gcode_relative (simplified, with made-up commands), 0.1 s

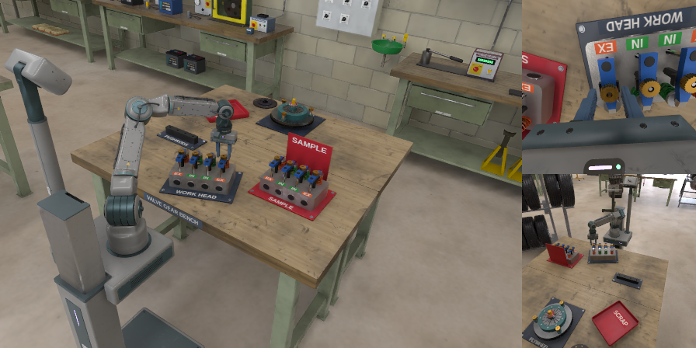R 594 -52 1137, -1 0 -100, -36 93 0, 39. Base. Camera -642 -957 2050, 73 41 -55, 53 -85 6

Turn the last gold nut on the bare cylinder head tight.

G91 G1 X0.8 Y0.2 Z-0.4 A0.2 B-0.2 C11.7 S43.9
